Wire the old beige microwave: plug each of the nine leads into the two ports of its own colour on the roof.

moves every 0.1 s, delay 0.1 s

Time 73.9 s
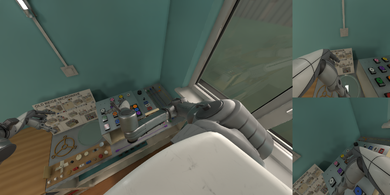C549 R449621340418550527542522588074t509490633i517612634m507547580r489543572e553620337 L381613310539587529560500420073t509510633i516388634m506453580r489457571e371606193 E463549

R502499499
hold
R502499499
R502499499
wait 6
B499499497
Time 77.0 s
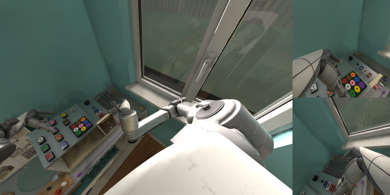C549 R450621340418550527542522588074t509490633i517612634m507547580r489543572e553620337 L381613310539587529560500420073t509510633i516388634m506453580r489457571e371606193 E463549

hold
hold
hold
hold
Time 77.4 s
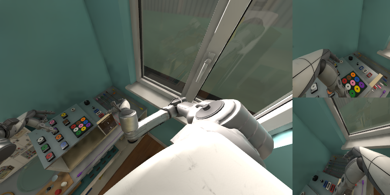C549 R450621340418550527542522588074t509490633i517612634m507547580r489543572e553620337 L381613310539587529560500420073t509510633i516388634m506453580r489457571e371606193 E463549

hold
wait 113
R504504501498501500500t500503501i499493502e504507492
R507510503495502499500t501507501i499490502e509515481
R512519506491505499500t502510501i500487501e514521471
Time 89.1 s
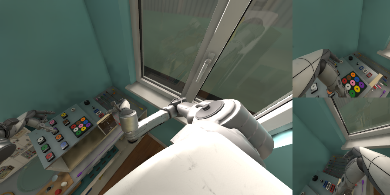C549 R451623341418552526544525586068t509493634i516607635m507547580r489543572e555623333 L381613310539587529560500420073t509510633i516388634m506453580r489457571e371606193 E463549

R517527509487507498500t502511500i500488500e516524464
R520532510485507498500t501509500i500490500e516526459
R520534511484508498500t502509500i500491500e513524458
R520535512484508498500t502509500i500490500e507521458
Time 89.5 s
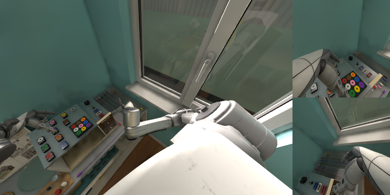C549 R457635345422558523551539576050t511504634i516594636m507547580r489543572e562633317 L381613310539587529560500420073t509510633i516388634m506453580r489457571e371606193 E463549

R520534512485508497500t502510500i500489500e502519459
R521535512485508497500t502510500i500489500e499516465
R520534511484508497500t502509500i500489500e500509478
R519533511484508498500t501508500i500489500e501503490
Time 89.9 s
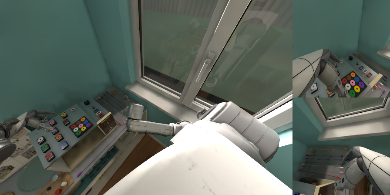C549 R466650350426566517561553559032t513516634i516581636m507547580r489543572e563639302 L381613310539587529560500420073t509510633i516388634m506453580r489457571e371606193 E463549

R518530511486508498500t501507500i500494500e502500496
R514523509490506498500t501508500i500494500
R509515505493504498500t502509500
R505507501t500504499i500492498
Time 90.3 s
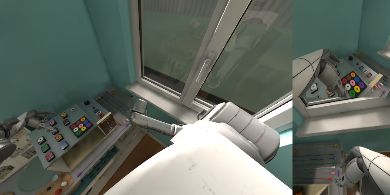C549 R472662354429570511567561542018t514525634i517572636m507547580r489543572e564640300 L381613310539587529560500420073t509510633i516388634m506453580r489457571e371606193 E463549

Rt501518495i503479493m500500497r500500497
Rt500501500i499500500m500501500r500500499
R501499500i499503501
Rt500509497i501495498m500500499r500500499
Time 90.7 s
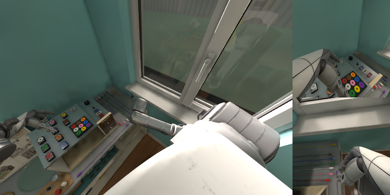C549 R473664354430571510568561540003t516535633i517561633m507547579r489543570e564640300 L381614310539587529560500420073t509510633i516388634m506453580r489457571e371606193 E463549

Rt500499501i500505501m500500501r500500501
Ri499506502
Rm500500501
Ri499504501 E501500
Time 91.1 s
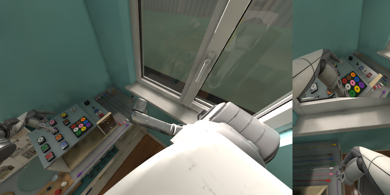C549 R473664354430571511568561541008t516534634i517567635m507547581r489543571e564640300 L381614310539587529560500420073t509510633i516388634m506453580r489457571e371606193 E463549

E516500
E545500
E578500
E604500
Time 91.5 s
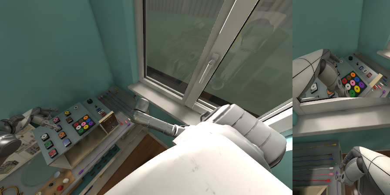C549 R485664356432571517572561534010t515532634i516569636m507547580r489543571e571640294 L389613322541587525552500415073t509510633i516388634m506453580r489457571e368606206 E469549

E613500
E602500
E573500
hold
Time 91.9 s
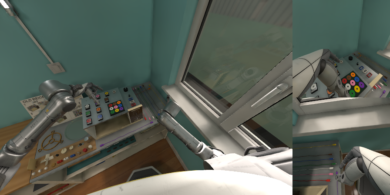C549 R541664350446571545579561499010t515532634i516569636m507547580r489543571e591640257 L440613361548587505510500400073t509510633i516388634m506453580r489457571e371606266 E495549

hold
hold
hold
hold
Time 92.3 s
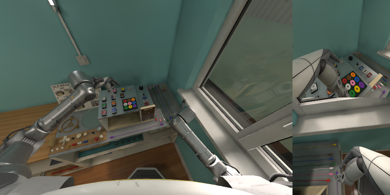C549 R552664346450571550579561492010t515532634i516569636m507547580r489543571e593640248 L453613366549587500500500400073t509510633i516388634m506453580r489457571e374606278 E500549

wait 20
R501500499
R503504501500499498500
R506510505501497495500
R510518510502495491500
R513526514502494487500e510495510
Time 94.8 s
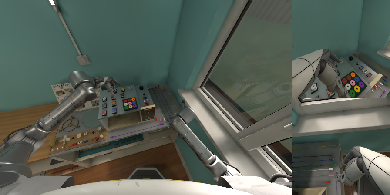C549 R554667348453573549582557494010t515532634i516569636m507547580r489543571e595639249 L453613366549587500500500400073t509510633i516388634m506453580r489457571e374606278 E500549

R515531516502493485500e510494513
R517532517503493484500e508494513
R517533517503493484500e505495513
R517533516503493484500e502496514
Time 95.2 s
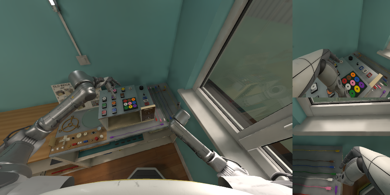C549 R561681355465581548593538505010t515532634i516569636m507547580r489543571e598636255 L453613366549587500500500400073t509510633i516388634m506453580r489457571e374606278 E500549

R516533516503492484500e500497515
R516533517503492484500e497497516
R516533516503493485500e494497517
R514530515503494486500e493498517
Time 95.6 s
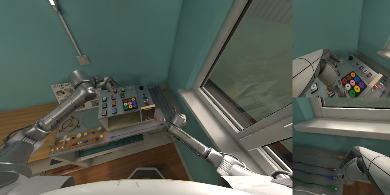C549 R568695363479586547598515517010t515532634i516569636m507547580r489543571e598635261 L453613366549587500500500400073t509510633i516388634m506453580r489457571e374606278 E500549

R511522511502495489500
R507514506502497493500
R503506502501498497500
hold
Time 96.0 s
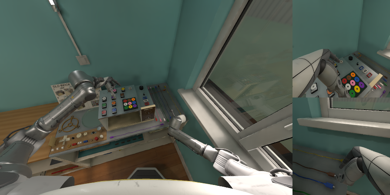C549 R573704367488587549597500523010t515532634i516569636m507547580r489543571e596635264 L453613366549587500500500400073t509510633i516388634m506453580r489457571e374606278 E500549

R501499499
hold
hold
hold
hold
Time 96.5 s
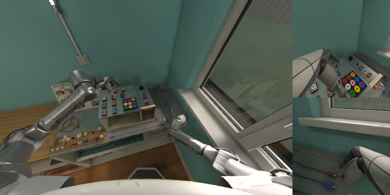C549 R573704367488587548597500524010t515532634i516569636m507547580r489543571e596635265 L453613366549587500500500400073t509510633i516388634m506453580r489457571e374606278 E500549

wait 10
R500502502
R499505505
R498508508500499500500
R497511511500498500500
